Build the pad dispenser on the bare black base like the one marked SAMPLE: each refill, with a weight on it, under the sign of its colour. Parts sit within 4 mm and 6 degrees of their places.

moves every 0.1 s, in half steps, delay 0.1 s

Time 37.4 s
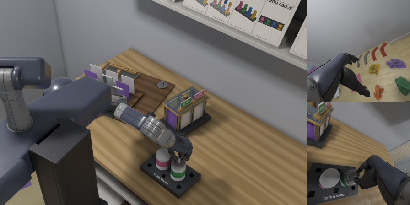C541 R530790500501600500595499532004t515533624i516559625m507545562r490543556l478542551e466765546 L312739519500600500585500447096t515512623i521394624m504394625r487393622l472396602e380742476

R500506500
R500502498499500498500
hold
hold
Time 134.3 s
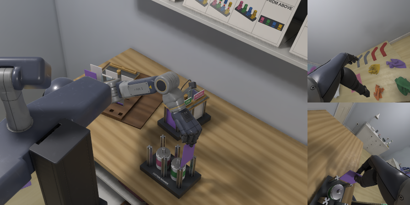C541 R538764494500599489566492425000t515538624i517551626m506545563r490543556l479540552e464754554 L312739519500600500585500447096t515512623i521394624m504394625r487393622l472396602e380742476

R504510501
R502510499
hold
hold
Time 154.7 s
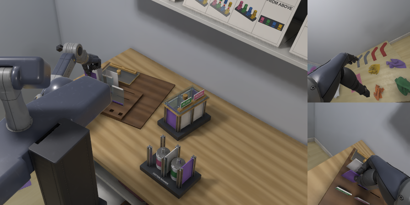C541 R430796639501600503548497588000t515537625i517551626m506543574r490541566l478539560e396767542 L312739519500600500585500447096t515512623i521394624m504394625r487393622l472396602e380742476

Rt501513495m500500497r500500497l501501497
R501494496t501512496m500500497r500500497l501501497
R501480496i501494497m500500497
R499462496m500500497r500500497l500500498
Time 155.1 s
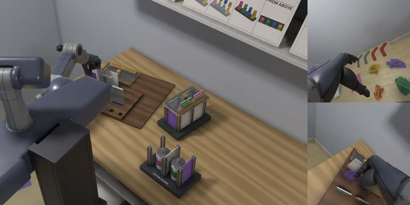C541 R430796639501600503548497588000t515537625i517550625m506543570r490541562l479540556e396767542 L312739519500600500585500447096t515512623i521394624m504394625r487393622l472396602e380742476

R500444492500504500500m500500497r500500497l500500498
R504432483498510500500
R517434457498516500500m500500497r500501498l500501498
R532446430500524498500
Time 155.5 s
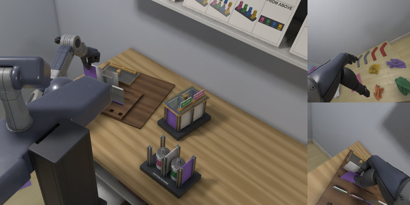C541 R430785638502600502551497586000t515537625i517550625m506543566r491540559l479540553e395763544 L312739519500600500585500447096t515512623i521394624m504394625r487393622l472396602e380742476

R545460408500532498500e480512474
R552470397499538498500t502512496m500501498r499501499l500501499e482514473
R559476395498542500500e489518477
R561480394498546500500e495516480
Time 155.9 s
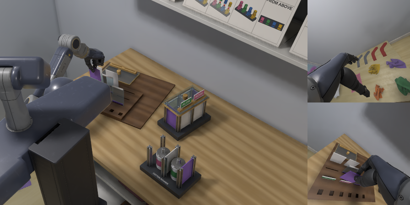C541 R440775617503600502571496570000t515537625i517550625m506544563r490542557l478541551e391765539 L312739518500600500585500447096t515512623i521394624m504394625r487393622l472396602e380742476

R563482394497548497500i501495498m500501499r500501499
R565484396497550497500
R567484397496552499500
R567484395496554499500
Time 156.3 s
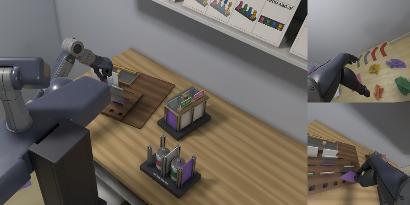C541 R454771595505600500591496540000t515537625i517550625m506545562r490543556l478542551e390769535 L312739519500600500585500447096t515512623i521394624m504394625r487393622l472396602e380742476

R569482396496554499500
R569482397496554499500
R571482398496556499500e520492528
R571482398497556497500e513476532
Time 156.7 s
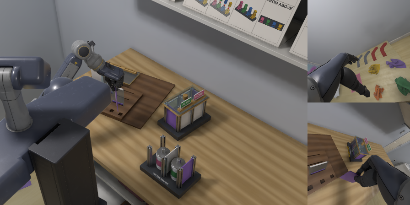C541 R466768576504600497600496507000t515537625i517550625m506545562r490543556l478542551e394769538 L312739519500600500585500447096t515512623i521394624m504394625r487393622l472396602e380742476

R570482400496552499500e513468538
R572482400496550499500e532470545
R574482401496550499500t503513496
R574480401496548499500
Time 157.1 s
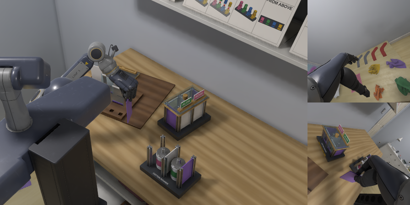C541 R483764552502600493593495463000t515537625i517550625m506545562r490543556l478542551e398763547 L312739519500600500585500447096t515512623i521394624m504394625r487393622l472396602e380742476

R573480403498544500500
R573480405498540500500
R569482412498534500500
R562486425498528500500
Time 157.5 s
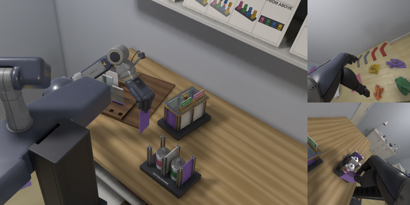C541 R499760532499600491576495436000t515537625i517550625m506545562r490543556l478542551e415757558 L312739519500600500585500447096t515512623i521394624m504394625r487393622l472396602e380742476

R549492442498522500500
R537500460498514500500e541488508
R520510478
R506514491500502500500
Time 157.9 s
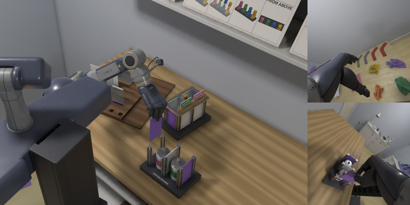C541 R508759522498600491567494426000t515537625i517550625m506545562r490543556l478542551e430753562 L312739518500600500585500447096t515512623i521394624m504394625r487393622l472396602e380742476

R501510496
hold
R500500498500500498500
hold
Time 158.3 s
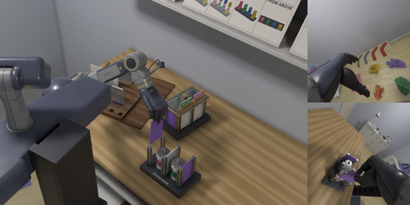C541 R509761521498600490566494425000t515537625i517550625m506545562r490543556l478542551e430754561 L312739519500600500585500447096t515512623i521394624m504394625r487393622l472396602e380742476

hold
Rt503513496l501499501
Rt503511496i501496498
hold
Rl501499501
hold
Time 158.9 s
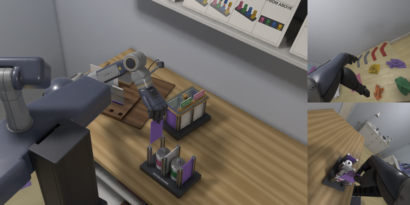C541 R509761521499600491566494425000t516537625i517550625m506545562r490543556l479541552e430755561 L312739519500600500585500447096t515512623i521394624m504394625r487393622l472396602e380742476

Rt502511497
hold
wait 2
R504504493501504502500
R506510491503506505500
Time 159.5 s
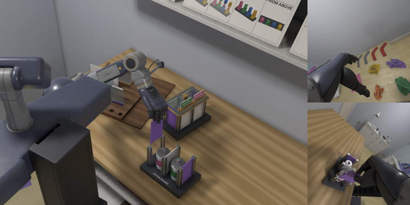C541 R509761521498600491566494425000t516537625i517550625m506545562r490543556l479540552e430755561 L312739519500600500585500447096t515512623i521394624m504394625r487393622l472396602e380742476

R506510493503504505500
R503508497
R504508501
R505510503
